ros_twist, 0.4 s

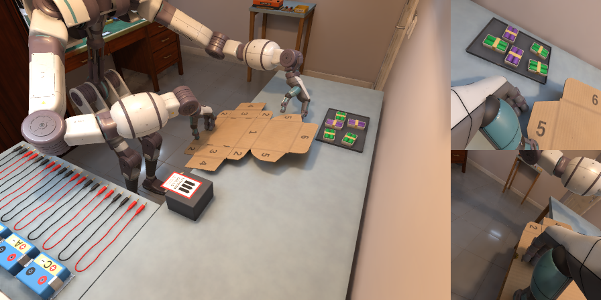R 575 -56 844, 0 0 -100, 8 100 0, 60, tips 21 18 153, 30 98 154, 6 99 154. L 901 172 898, -13 -81 -58, -77 -28 57, 60, tips 22 -18 153, 30 -98 155, 6 -98 155. Base. Camera 1126 -866 1582, -36 66 -66, 88 47 -1

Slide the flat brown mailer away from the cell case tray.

right_twist: {linear: {x: -0.001, y: 0.000, z: 0.018}, angular: {x: 0.00, y: 0.00, z: 0.00}}
right_gripper: {position: 0.060}
right_thumb: {thumb_x: 0.000, thumb_y: 0.000, thumb_z: 0.000}
right_index: {index_x: 0.000, index_y: 0.000, index_z: 0.000}
right_middle: {middle_x: -0.001, middle_y: -0.001, middle_z: 0.002}
left_twist: {linear: {x: 0.002, y: -0.065, z: 0.000}, angular: {x: 0.00, y: 0.00, z: 0.00}}
left_gripper: {position: 0.060}
left_thumb: {thumb_x: 0.000, thumb_y: 0.000, thumb_z: 0.000}
left_index: {index_x: 0.000, index_y: 0.000, index_z: 0.000}
left_middle: {middle_x: 0.000, middle_y: 0.000, middle_z: 0.000}
cmd_vel: {linear: {x: 0.000, y: 0.000}, angular: {z: 0.000}}
